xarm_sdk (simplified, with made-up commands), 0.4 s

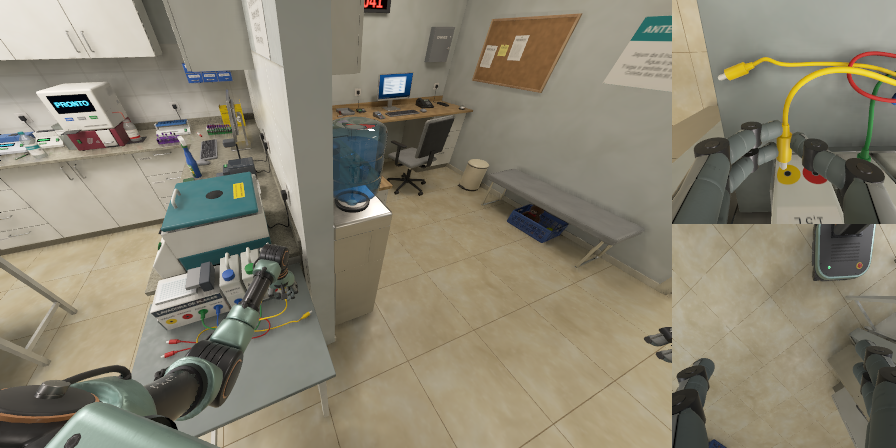R 395 -488 1302, 0 0 -100, 0 100 0, 126, tips 0 -75 146, 12 74 147, -12 74 147. L 541 328 904, 4 2 -100, -52 85 0, 6, tips 0 13 143, 12 -9 145, -12 -11 145. Base. Head 15 40. Camera 136 21 1655, 74 20 -64, 26 -97 0
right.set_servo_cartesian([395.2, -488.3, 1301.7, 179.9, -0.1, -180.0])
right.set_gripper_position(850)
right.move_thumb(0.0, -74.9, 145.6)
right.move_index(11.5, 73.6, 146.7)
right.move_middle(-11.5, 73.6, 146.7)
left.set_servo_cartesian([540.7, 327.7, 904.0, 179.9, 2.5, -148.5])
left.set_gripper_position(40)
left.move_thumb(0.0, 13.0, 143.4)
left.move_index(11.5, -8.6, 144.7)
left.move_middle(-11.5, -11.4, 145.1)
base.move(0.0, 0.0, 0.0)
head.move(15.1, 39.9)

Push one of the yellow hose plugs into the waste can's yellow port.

right.set_servo_cartesian([395.6, -488.3, 1301.4, 180.0, -0.1, -180.0])
left.set_servo_cartesian([550.6, 337.5, 880.0, 179.8, 2.3, -143.8])
left.set_gripper_position(0)
left.move_thumb(0.0, -20.9, 121.4)
left.move_index(11.5, 17.8, 129.3)
left.move_middle(-11.5, 16.0, 129.7)
